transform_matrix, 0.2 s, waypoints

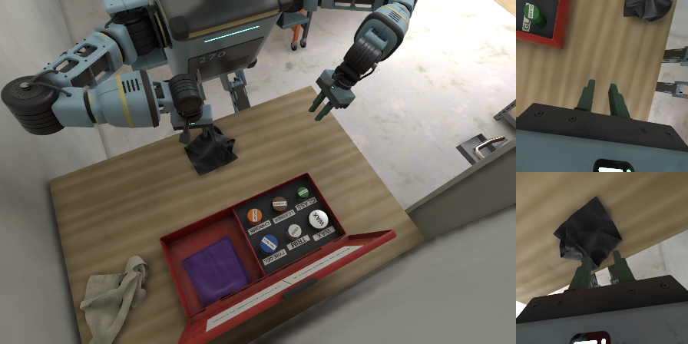R 316 -195 940, -11 3 -99, -30 -95 1, 40. L 429 161 988, -1 -42 -91, -100 0 1, 26. Base. Camera 838 -279 1690, -38 24 -89, 44 90 5
right matrix: 0.946 -0.305 -0.113 0.316 -0.304 -0.952 0.030 -0.195 -0.117 0.006 -0.993 0.940; gripper: 0.040
left matrix: 0.004 -1.000 -0.010 0.429 -0.907 0.001 -0.422 0.161 0.422 0.011 -0.907 0.988; gripper: 0.026
base: 0.000 0.000 0.000

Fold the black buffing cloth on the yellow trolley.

right matrix: 0.899 -0.435 -0.051 0.332 -0.435 -0.900 0.017 -0.215 -0.053 0.007 -0.999 0.945
left matrix: 0.004 -1.000 -0.010 0.429 -0.907 0.001 -0.421 0.161 0.421 0.011 -0.907 0.988
